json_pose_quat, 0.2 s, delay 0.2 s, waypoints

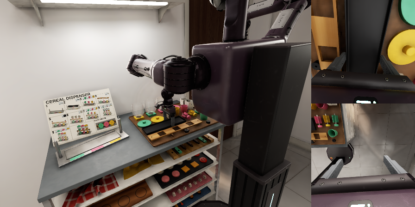R 362 -470 1210, 0 0 -100, 7 -100 0, 110. L 488 27 833, 1 0 -100, 100 0 1, 89. Base. Camera -351 521 1355, 84 -40 -36, -46 -88 -8
{"right": {"position": [0.362, -0.470, 1.210], "rotation": [0.001, -0.999, -0.034, 0.000], "gripper": 0.110}, "left": {"position": [0.488, 0.027, 0.833], "rotation": [0.002, 0.706, 0.708, 0.002], "gripper": 0.089}, "base": [0.000, 0.000, 0.000]}

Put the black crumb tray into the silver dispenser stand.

{"right": {"position": [0.362, -0.470, 1.209], "rotation": [-0.001, -0.999, -0.033, 0.001]}, "left": {"position": [0.484, 0.048, 0.906], "rotation": [-0.001, 0.706, 0.708, 0.000], "gripper": 0.082}, "base": [-0.001, 0.000, 0.000]}
